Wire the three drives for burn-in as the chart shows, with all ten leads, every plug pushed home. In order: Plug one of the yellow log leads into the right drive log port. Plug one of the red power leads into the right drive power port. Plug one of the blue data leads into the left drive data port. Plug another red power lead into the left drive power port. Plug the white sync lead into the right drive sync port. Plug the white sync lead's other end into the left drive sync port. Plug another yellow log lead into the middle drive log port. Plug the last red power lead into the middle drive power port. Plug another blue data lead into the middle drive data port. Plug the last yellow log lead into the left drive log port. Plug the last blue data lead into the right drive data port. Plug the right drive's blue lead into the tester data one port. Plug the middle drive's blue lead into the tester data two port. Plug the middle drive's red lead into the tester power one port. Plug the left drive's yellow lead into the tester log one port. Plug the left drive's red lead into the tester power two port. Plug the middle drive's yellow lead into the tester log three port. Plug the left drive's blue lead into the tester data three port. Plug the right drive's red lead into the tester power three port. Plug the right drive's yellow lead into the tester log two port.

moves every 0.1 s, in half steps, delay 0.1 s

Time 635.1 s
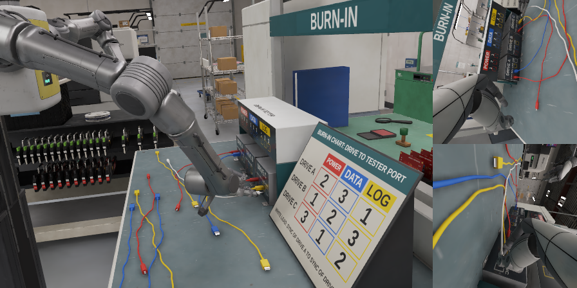C516 R518621520585548522478495597001t516536636i517559636m507548568r489547560e458525443 L451581651527582551412500547011t515469634i517430635m507453580r489456571e367481683

Rt499515495
R500496500t499516495i503486494
R504496502t499516495i503485494
R506496501t499516495
R506498501500498500500t499516495
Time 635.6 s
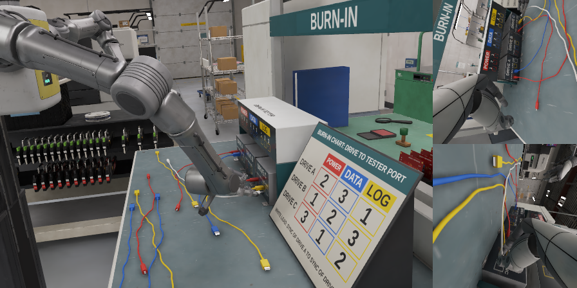C516 R519621520585548522478495597001t516536635i518559635m507548568r489547560e458525443 L451581651527581551412500547011t515469634i517430635m507453580r489456571e367481683

R506498501t499516495
R506498501t499516495
R508498499t499516495
R508498499t499516495
R508498499t499516495
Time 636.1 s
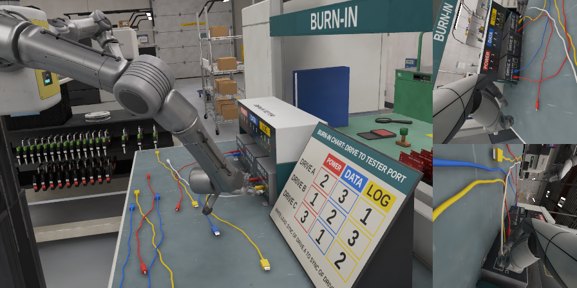C516 R521621521585548523477495597001t516536635i519559635m507548568r489547560e459525446 L451581651527582551412500547011t515469634i517430635m507453580r489456571e367481683

R510496499t499518494i502483493
R510496499t500521493i503480492
R510498501t500524492i503478490
Rt500526490i505475488
Rt500529489i505473487
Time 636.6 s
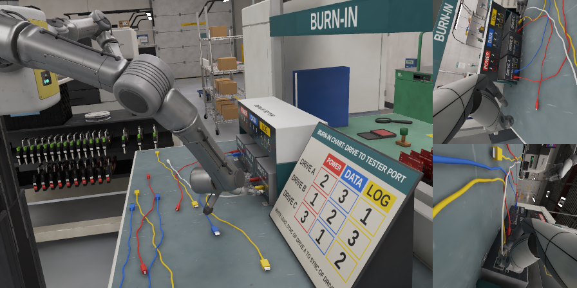C516 R521621521585548523477495597000t516537635i518558635m507548568r489547560e459525446 L451581651527581551412500547011t515469634i517430635m507453580r489456571e367481683

R510496499t501530488i505472486
R506496499t501530488i505473486
R498496498t501530488
R492498497t501530488
R487498495t501530488
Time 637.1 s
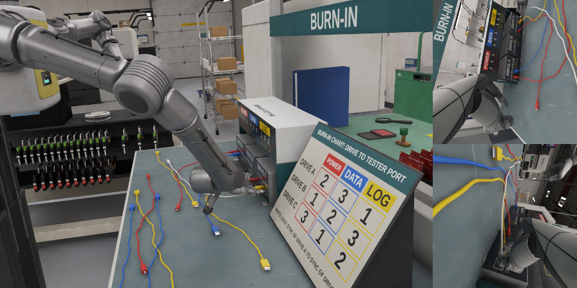C516 R521621521585548522477495597000t516537635i518558635m507548568r489547560e459525446 L451581651527581551412500547011t515469634i517430635m507453580r489456571e367481683

R485498496t500523492i504480491
R485496496t498515495i502487495
R486498498t498516495i502486494
R492498497t499516495
Rt499516495
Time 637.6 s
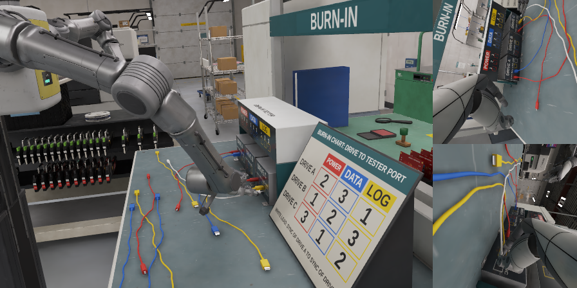C516 R518621520585548522477495597001t516536635i518558635m507548568r489547560e458525443 L451581651527581551412500547011t515469634i517430635m507453580r489456571e367481683

Rt498516495
Rt498516495
R502498498t498516495
R508498499t498516495
R510500499t498516495i503486495
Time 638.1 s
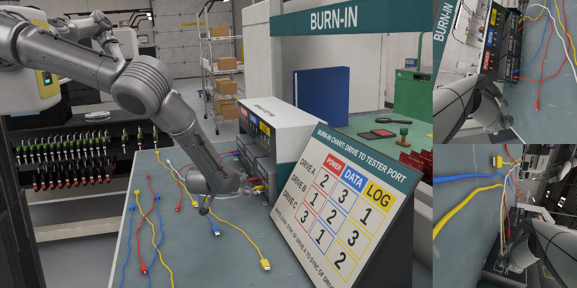C516 R519621520585548522477495597001t516536635i518558635m507548568r489547560e458525443 L451581651527582551412500547011t515469634i517430635m507453580r489456571e367481683

R508500501t498516495
R508498499t498516495
R508498499t498516495
R506498499t498516495
R506498499t498516495
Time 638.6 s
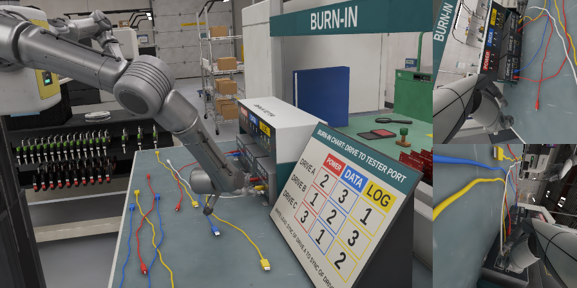C516 R522621521585548522477495597001t516536635i519559636m507548568r489547560e459525446 L451581651527582551412500547011t515469634i517430635m507453580r489456571e367481683

R506498499t498517495i501484494
Rt499520494i502481492
Rt499522492i502479490
Rt500525491i502477489
Rt500527490i498475488
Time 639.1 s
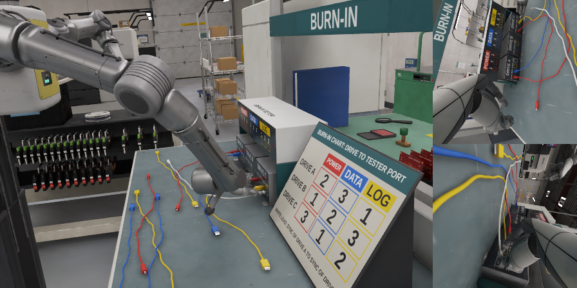C516 R522621520585548522477495597000t516537635i524558636m507548568r489547560e459525446 L451581651527581551412500547011t515469634i517430635m507453580r489456571e367481683

Rt501529488i500472485
Rt501529488i504472485
Rt501529488
Rt501530489i504473486
R504498500t503538483i507466480
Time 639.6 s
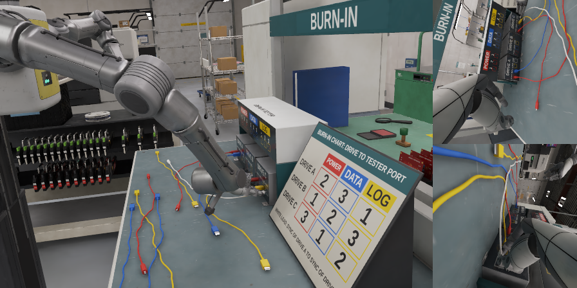C516 R522621521585548522477495597000t516537635i518557635m507548568r489547560e459525446 L451581651527582551412500547011t515469634i517430635m507453580r489456571e367481683

R508498499t503540481i507464478
R510498501t503540481
R512498501t503540481
R512498501t503540481
R516496498t503540481
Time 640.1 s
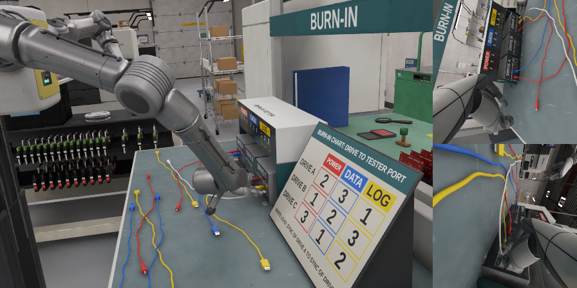C516 R523622521585548523477495597000t516537635i518557635m507548568r489547560e459525447 L451581651527581551412500547011t515469634i517430635m507453580r489456571e367481683

R518496500t503539481
R522498499t503539481
R522498499t503539482
Rt506540480i507465479
Rt505540480
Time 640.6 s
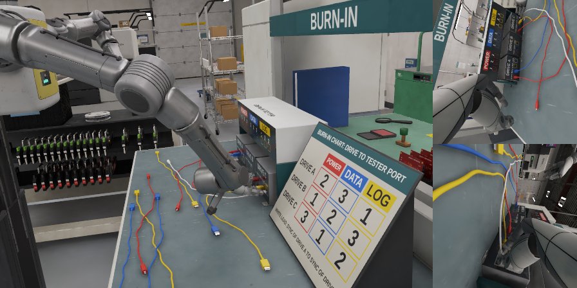C516 R524621521584549523477495597000t516538635i518558635m507548568r489547560e460525448 L450581651527581551412500547011t515469634i517430635m507453580r489456571e367481683

Rt505540480
Rt505540480
Rt505540480
Rt505539480
R514498498t505539480
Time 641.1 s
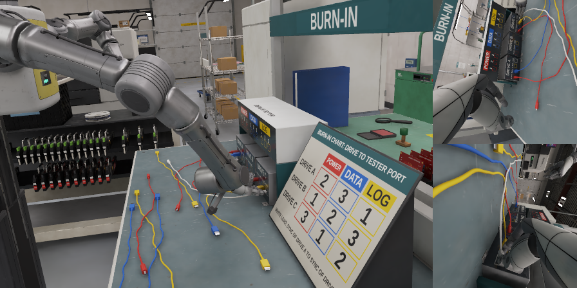C516 R524621521584549523477495597000t517539634i518559635m507548568r489547560e460525449 L451581651527581551412500547011t515469634i517430635m507453580r489456571e367481683

R510498499t505539480
R502498498t505539481
R498498496t505539480
R496498496t502521493i503481492
Rt500501500i501500500
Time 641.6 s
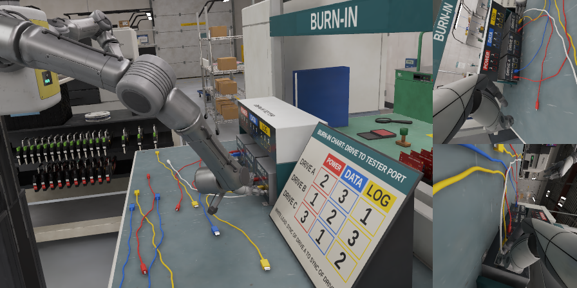C516 R524621521585548522477495597000t517538635i518558635m507548568r489547560e460525448 L451581651527582551412500547011t515469634i517430635m507453580r489456571e367481683

Rt500499500i500501500
hold
Rt500500499i500500499
Rt500500499
Rt499496499i499504499m500500501
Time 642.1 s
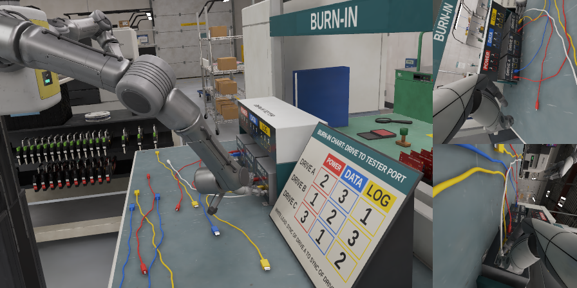C516 R524621521585548522477495597003t516536635i517562636m507548568r489547560e459525447 L451581651527582551412500547011t515469634i517430635m507453580r489456571e367481683

Rt499494500i499507500m500500502r500498505
Rt500496500i499507500m500499508
Rt500500501i500504500m500499505r500499506
R492490497t500502500i500501500m500499508r500499506
R481476496m500500506r500499505
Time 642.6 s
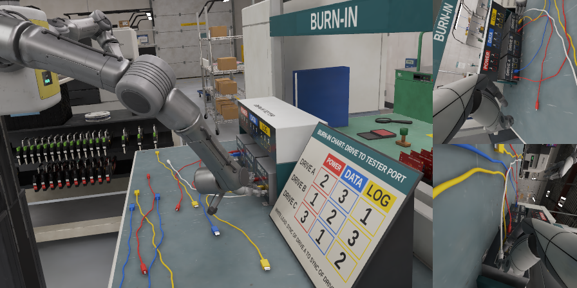C516 R524621520585548522477495597010t515532635i517568635m507547574r489545566e459525447 L451581651527582551412500547011t515469634i517430635m507453580r489456571e367481683

R469462494i499499500r500499504
R457452491i500499500r500499502
R452452489i500499500
R457458491e494472464
R469470494
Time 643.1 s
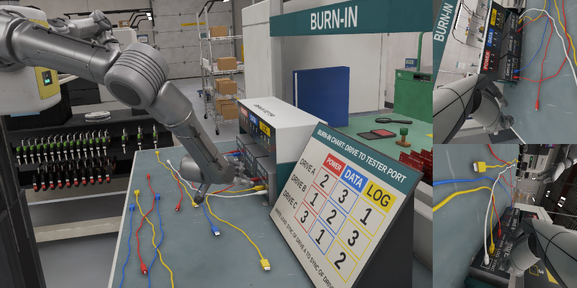C516 R515611519585548522478495597008t516534634i517568635m507547580r489543571e458519437 L451581651527581551412500547011t515469634i517430635m507453580r489456571e367481683

R483486496
hold
hold
hold
R485482492502504502500t499496500i499504500 L522504497500492500500
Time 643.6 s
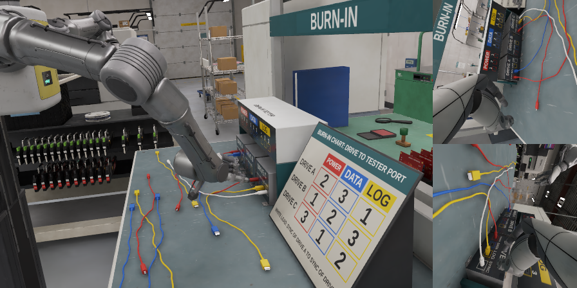C516 R512609519585548522477495597008t516534634i517568635m507547580r489543571e457516433 L451581651527582551412500547011t515469634i517430635m507453580r489456571e367481683

R472462485502510504500t499495500i499505500 L544510497502484498500
R459446477501516508500 L539516487504478498500
R448434472501520510500i500502500e477464444 L520522480505472495500e573534487
R440422467503524510500e480450450 L501526478505466495500e574540481
R437422463503528512500e481446456 L491526477505464495500
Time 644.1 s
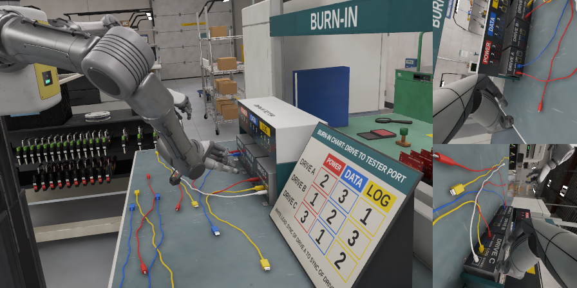C516 R503597513584553512490493599015t515529634i516572635m507547580r489543571e453511423 L458585650519580557405501530011t515469634i517430635m507453580r489456571e379487681

R441436461504532514500e484454468 L483530474505462495500
R451454461504534514500 L474532471507462495500
R470470463504534516500 L454546467507462495500
R488482465502534516500 L436560465505464495500
R502488468502534516500 L432576466506468497500e538596467
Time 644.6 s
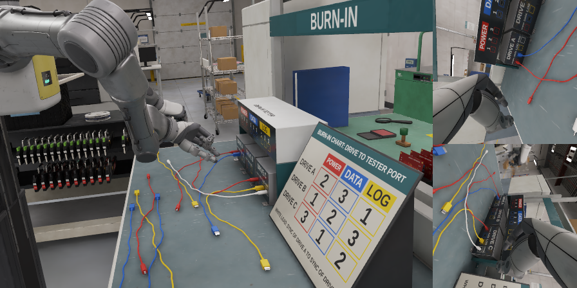C516 R491584503576565491520490597015t515529634i516572635m507547580r489543571e448500414 L450595643502577564400505497011t515469634i517430635m507453580r489456571e394501675

R513490470502534516500 L438586469506474497500e534598462
R517490470502534516500 L459582475504480498500
R515490470502534516500 L478570482504486498500
R508490469502534514500e509482509 L488552487502490500500
R504490469502534514500e509478509 L491536491500492500500
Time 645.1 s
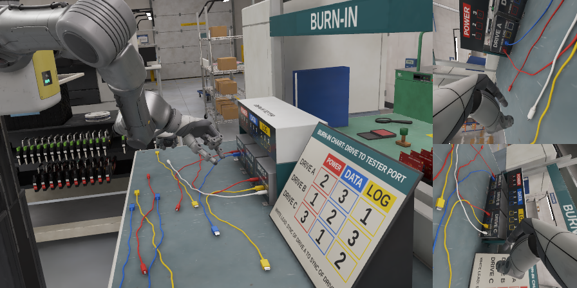C516 R494583493557576470552494585015t515529634i516572635m507547580r489543571e449494414 L439616637491575566403508477011t515469634i517430635m507453580r489456571e401526666

R501490474501530512500 L493518495
R493492477501524512500 L496506498
R465494480501516508500
R435496481500510504500
R419498479500508502500e488512483
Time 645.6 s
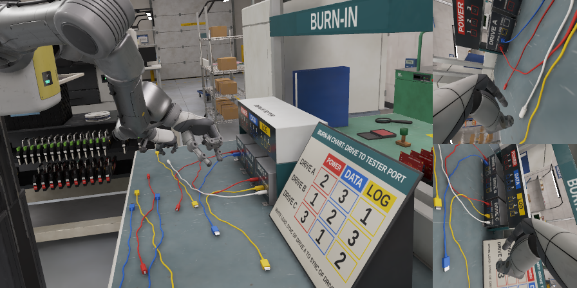C516 R489581487544581462567499574015t515529634i516572635m507547580r489543571e448492413 L438619636490575565403508476011t515469634i517430635m507453580r489456571e401529665

R421498481500506502500e490510487
R450498490
R481500496
hold
R500500500
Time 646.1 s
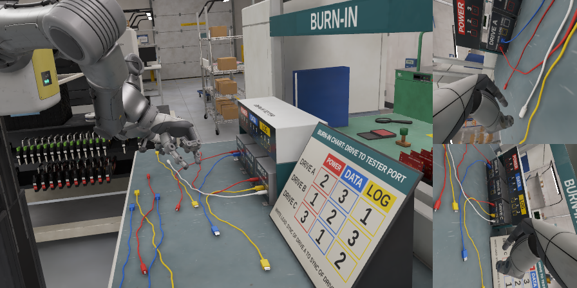C516 R477581484542582461570499572015t515529634i516572635m507547580r489543571e445494410 L438619636490575565403508476011t515469634i517430635m507453580r489456571e401529665

hold
hold
L496498500
L498500502
L498500502
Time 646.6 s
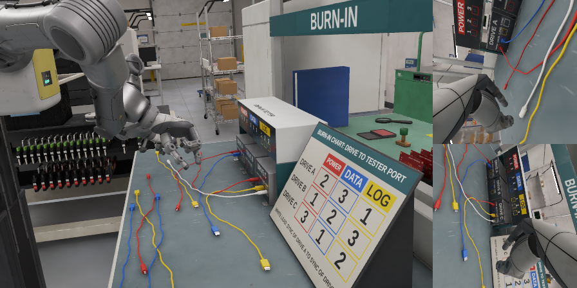C516 R477581484542582461570499572015t515529634i516572635m507547580r489543571e445494410 L438619636490575565403508476011t515469634i517430635m507453580r489456571e401529665

hold
hold
hold
L500510498515500504500
L504522496527500507500e537538457
L505528495533500510500e542546445
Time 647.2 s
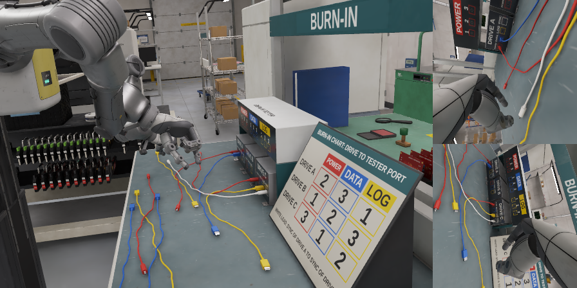C516 R477581484542582460570499572015t515529634i516572635m507547580r489543571e445494410 L438621637488571570403507476011t515469634i517430635m507453580r489456571e402530664

L505528495533500510500e536546445
L502530496531498510500
L502532496527500507500
L500530498517500504500
L498524498
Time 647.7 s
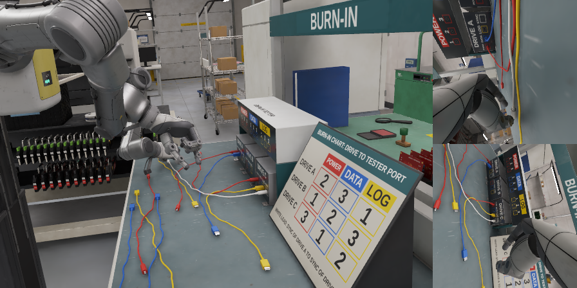C516 R477581484542582461570499572015t515529634i516572635m507547580r489543571e445494410 L439629637483548586403506477011t515469634i517430635m507453580r489456571e410544649

L498514500
hold
hold
Lt501497500i500501500
Lt501494500i500504500
hold
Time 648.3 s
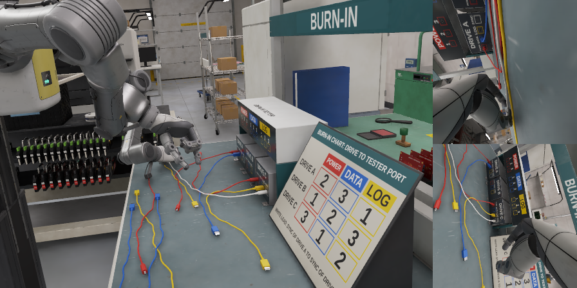C516 R477581484542582461570499572015t515529634i516572635m507547580r489543571e445494410 L439630637482547586403505477011t515469635i517431635m507453580r489456571e410545648

Lt501493499i500504500
Lt501492499i500505500
Lt501492499
Li500505500
Lt502491499i501505500
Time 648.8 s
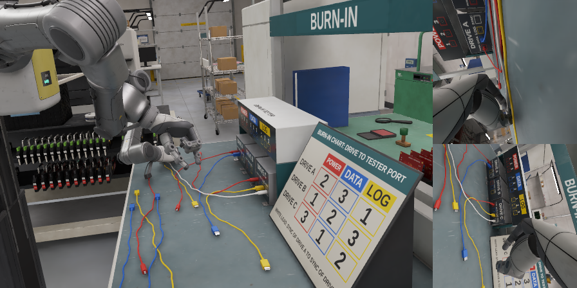C516 R477581484542582461570499572015t515529634i516572635m507547580r489543571e445494410 L439630636482547586403505477006t515468635i517437636m507453580r489456571e410545648

Lt502490499i501505500
Li501505500
Lt501493498i500502499
Lt502486496i501508497m500500499r500500499
Lt502480493i502513494m500500497r500500497
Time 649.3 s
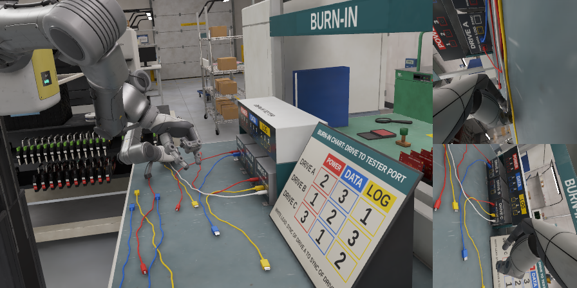C516 R477581484542582461570499572015t515529634i516572635m507547580r489543571e445494410 L439630636482547586403505477003t516467636i518441636m507453580r489456571e410545648

Lt503475492i503516493
Lt503476492m500500496r500500497
Lt503477492m500500497r500500497
Lt503477492m500500497r500500497
Lt503477492m500500497r500500497
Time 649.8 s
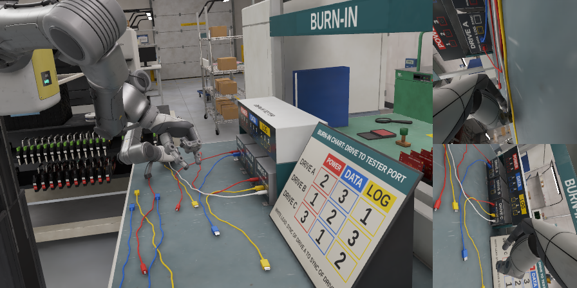C516 R477581484542582461570499572015t515529634i516572635m507547580r489543571e445494410 L439630636482547586403505477001t516465635i518443635m507453575r489456566e410545648

Lt503477493m500500497r500499497
Lt503474491i503518492m500500497r500499497
L500496502t504471489i504521490m500500497r500499497
L500488500t503470489m500500497r500499498
L501470492498506500500t504471489i502522490m500499497r500499498
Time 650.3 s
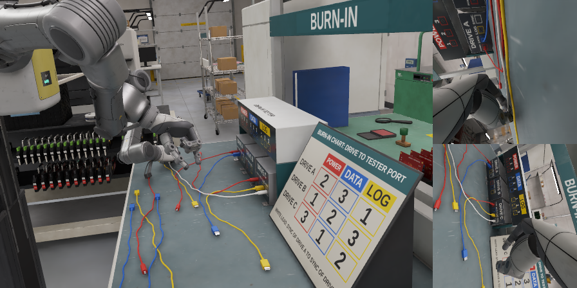C516 R477581484542582461570499572015t515529634i516572635m507547580r489543571e445494410 L439629637482547586403505477000t516464635i519443635m507453571r489455562e410545649

L502448484498512502500t502478493i502516494r500499499e516464512
L503426473499520506500t502481494i502513495m500499498r500499499e524446515
L508412465499524506500t502480493i503517493e549422504
L514416464499530506500t502478492i504521491e554416500
L524432463497536506500t503475491i505523490e538428502
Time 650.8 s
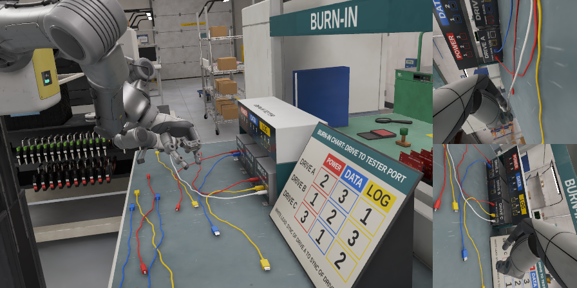C516 R477581484542582460570499572015t515529634i516572635m507547580r489543571e445494410 L442613630495549587400502493001t516463635i517441636m507452568r489454560e415533651

L528458466497538506500t503473489i505525488e510456513
L533478472495536505500t503473489e488478521
L533492476495538505500t503473489e477490527
L535496476494540503500t503473490i505524489e471492530
L535498476494540503500t503473490e468492532
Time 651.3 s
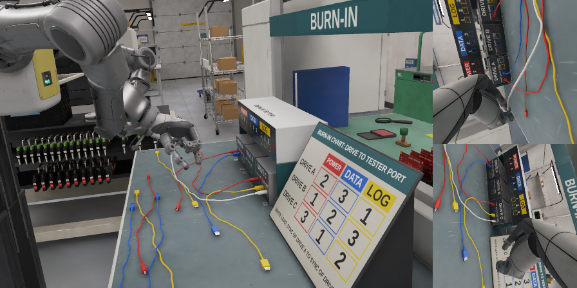C516 R477581484542582461570499572015t515529634i516572635m507547580r489543571e445494410 L451605622522552582404497527000t516463635i518442636m507451567r489454560e417523655

L535500476492540503500t503473490e464494532
L537498475492540503500t503473490e469486530
L538496477492540503500t503473490
L538498477492540503500t503473490
L538498477492540503500t503473490e490468517
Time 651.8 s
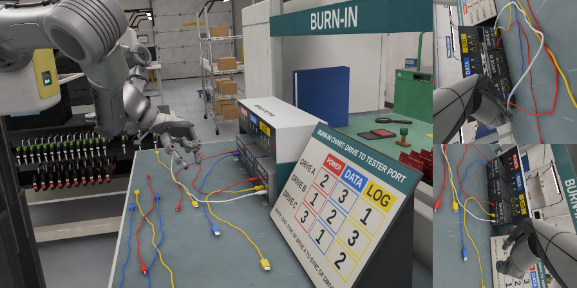C516 R477581484542582461570499572015t515529634i516572635m507547580r489543571e445494410 L462605615547557568419496559000t516463635i518442636m507452567r489454560e410519662

L538498477492540503500t503473490e480478520
L538498477492540503500t503473490
L538498477492540503500t502473490
L540498479492540503500t502473490
L542502479492540503500t502473490
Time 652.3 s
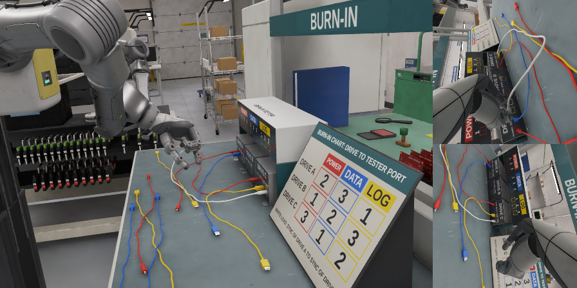C516 R477581484542582461570499572015t515529634i516572635m507547580r489543571e445494410 L473605607565562544445498583000t516463635i518442636m507452567r489454560e408512666

L546510481494540501500t502473490e506494497
L555528486494540497500t502473490e511516489
L561546489493540495500t502473490e520536478
L566566498497536492500t502473490e541542457
L569570504499530490500t502473490e563536436
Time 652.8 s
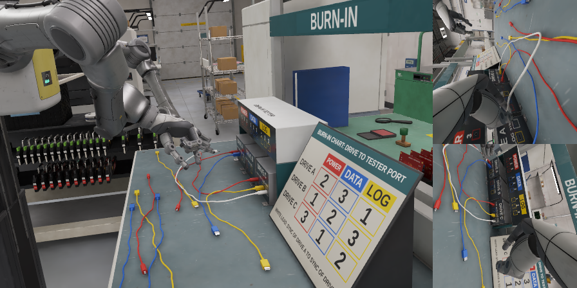C516 R477581484542582461570499572015t515529634i516572635m507547580r489543571e445494410 L488612601578560516477504597000t516463635i518442636m507452567r489454560e410514664

L567552502500522486500t502473490
L559530501502514484500t502473490i505524488
L543512503502506486500t502473490
L527502503503502488500t502473490
L510498503t501476492i504521491
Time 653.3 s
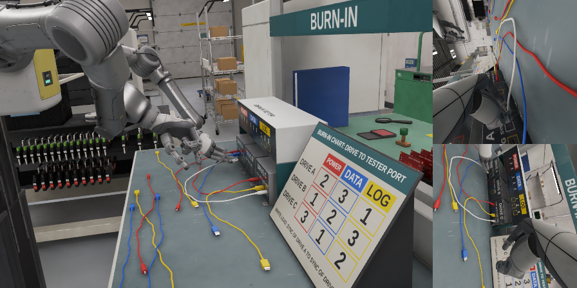C516 R477581484542582461570499572015t515529634i516572635m507547580r489543571e445494410 L504622602587550504493505600000t516463635i518442635m507452567r489454560e421523651

L502498502t500483495i502514495
Lt500486496i502511496
Lt500486496i502512495
Lt500486496
Lt500486496
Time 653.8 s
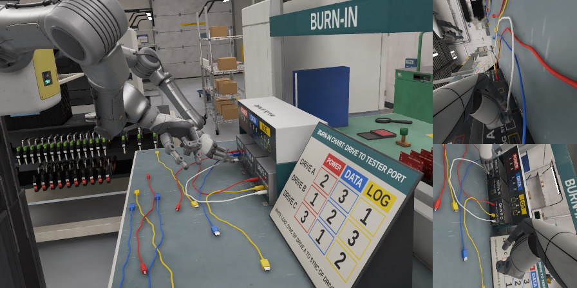C516 R477581484542582461570499572015t515529634i516572635m507547580r489543571e445494410 L505621602588548504493505600001t516464635i518441635m507452567r489454560e422524650

L500498500500498500500t500485495i502513495
L504498502t500485495
L508498503500498500500t500485495
L508496503500496500500t500485495
L508496501t500485495
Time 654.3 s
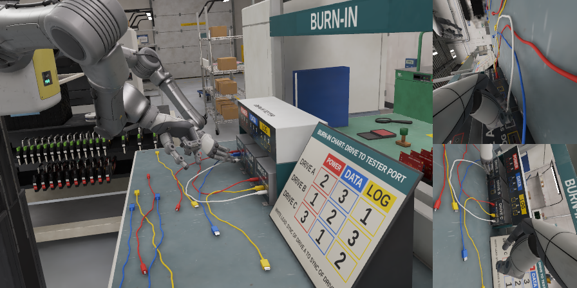C516 R477581484542582461570499572015t515529634i516572635m507547580r489543571e445494410 L507622603588548505491505600001t516464635i518441635m507452567r489454560e422524649

L506498501t500485496i503514495
L506498501t500485496
L506498499t500485496
L508496501t500484495
L506496501t500484495i501513495
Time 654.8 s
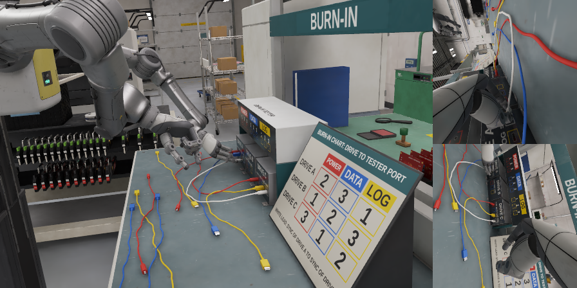C516 R477581484542582461570499572015t515529634i516572635m507547580r489543571e445494410 L509621603587548506490505599001t516464635i519442636m507452567r489454560e423524648

L504498502t500484495
Lt500482494i501516493
L502498500t501479493i502519492
Lt501477492i503521490
Lt502474490i505523489
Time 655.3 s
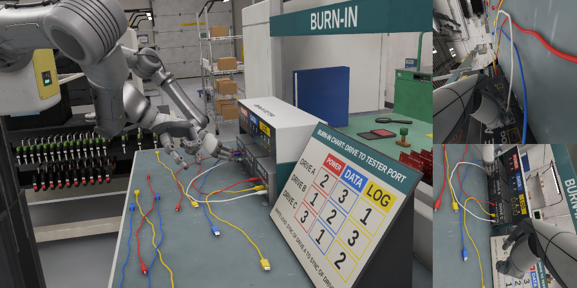C516 R477581484542582461570499572015t515529634i516572635m507547580r489543571e445494410 L510621603587548506490505599001t516464635i518442635m507452567r489454560e423524648

L504498502t503463483i506533481m500500501
L506498501t504460481i507535479
L508496503t504461481
L510496503t504461481
L510498503t504461481
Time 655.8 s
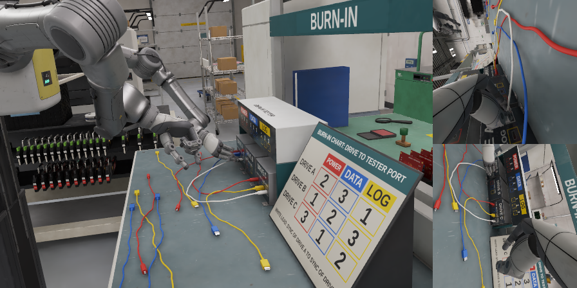C516 R477581484542582461570499572015t515529634i516572635m507547580r489543571e445494410 L511621603587548506490505599000t516463635i518442635m507452568r489454560e424524647

L512498503t504461482
L515498504t503462482m500500499
L517498504t503462482
L517498504t503462482
Lt504462482
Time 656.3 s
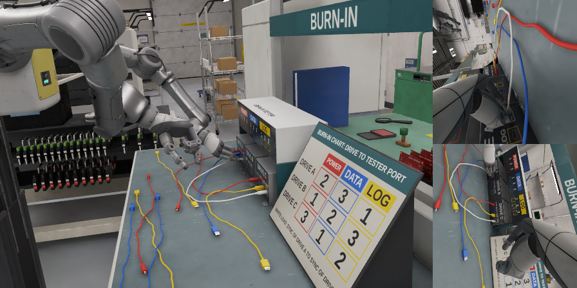C516 R476581484542582461570499572015t515529634i516572635m507547580r489543571e445494410 L512621604587548506490505599000t516463635i518442635m507452567r489454560e425524646

L511498505t503462482
Lt503462482
Lt503462482
Lt503462482
Lt503462482
L506498503t503462482
L504498504t503462482
L502498504t503462482
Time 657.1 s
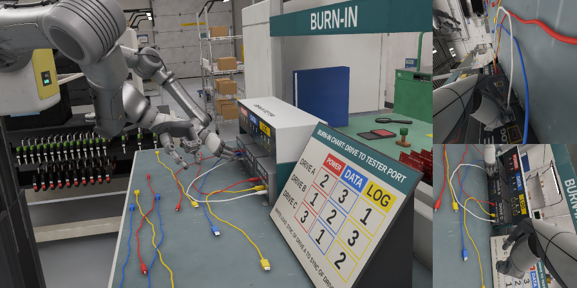C516 R477581484542582461570499572015t515529634i516572635m507547580r489543571e445494410 L512621604587548506490505599000t516463635i518442635m507452567r489454560e425524646

L500498504t503462482
L498498502t501480493i503520491
Lt500501500i500501500
Li499500500
Lt500501500i499500500
